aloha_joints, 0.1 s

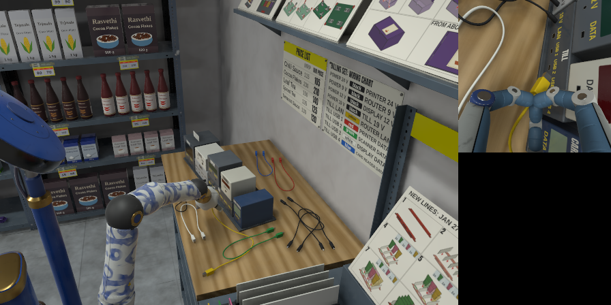R joints -28 9 6 106 30 26 19, 500 352 932, 43 55 -72, 90 -26 34, 1, tips 0 -9 132, 6 3 130, -7 6 133. Torso joints 327. Base. Camera 69 -774 1790, 36 81 -46, 91 -42 -2
[-0.482, 0.150, 0.100, 1.855, 0.518, 0.447, 0.338, 0.00, 0.000, -0.009, 0.132, 0.006, 0.003, 0.130, -0.007, 0.006, 0.133, 0.327, 0.000, 0.000, 0.000]

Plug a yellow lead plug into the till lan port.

[-0.753, 0.184, -0.053, 1.802, 0.095, 0.392, 0.942, 0.00, 0.000, -0.001, 0.126, -0.004, -0.002, 0.123, 0.006, -0.003, 0.122, 0.327, 0.000, 0.000, 0.000]
